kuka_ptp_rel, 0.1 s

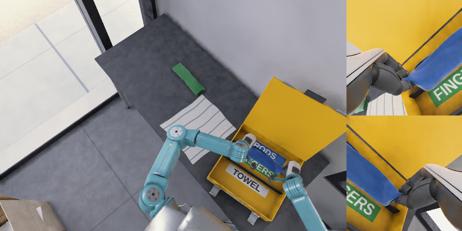R joints 89 35 -79 102 48 -75 61, 592 -123 154, 5 1 -100, 99 12 5, 0, tips 16 39 124, 22 52 126, 4 44 123. L joints 81 26 -70 104 37 -93 71, 572 91 155, 5 0 -100, -100 -7 -5, 0, tips 17 -36 125, 22 -52 126, 2 -47 124. Torso joints 263. Base. Camera 118 105 1339, 26 29 -92, 67 -74 -4

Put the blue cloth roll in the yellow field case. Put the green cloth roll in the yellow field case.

R: PTP_REL {A1 -0.19, A2 -0.15, A3 -0.06, A4 -0.41, A5 -0.18, A6 0.30, A7 -0.13}
L: PTP_REL {A1 -0.24, A2 -0.05, A3 -0.13, A4 -0.37, A5 -0.27, A6 0.43, A7 -0.09}
